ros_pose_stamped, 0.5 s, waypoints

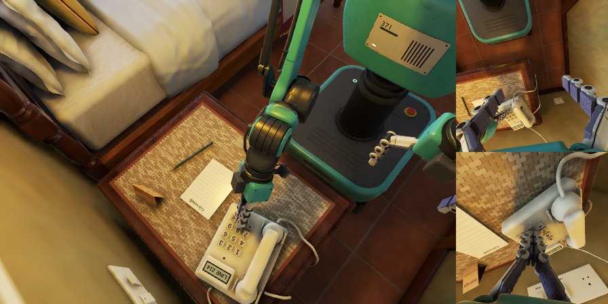R 691 -28 60, 49 11 -87, 44 83 35, 0. L 465 178 250, 0 0 -100, 0 100 0, 116. Camera 778 89 733, -27 -36 -89, -69 72 -8
right_pose: {position: {x: 0.6908, y: -0.0279, z: 0.0605}, orientation: {x: 0.266, y: 0.928, z: 0.124, w: 0.228}}
right_gripper: {position: 0.0000}
left_pose: {position: {x: 0.4650, y: 0.1778, z: 0.2496}, orientation: {x: 0.000, y: -1.000, z: 0.000, w: 0.001}}
left_gripper: {position: 0.1160}

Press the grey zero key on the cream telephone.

right_pose: {position: {x: 0.6910, y: -0.0278, z: 0.1270}, orientation: {x: 0.266, y: 0.929, z: 0.123, w: 0.226}}
left_pose: {position: {x: 0.4647, y: 0.1774, z: 0.2495}, orientation: {x: 0.000, y: -1.000, z: 0.000, w: 0.000}}
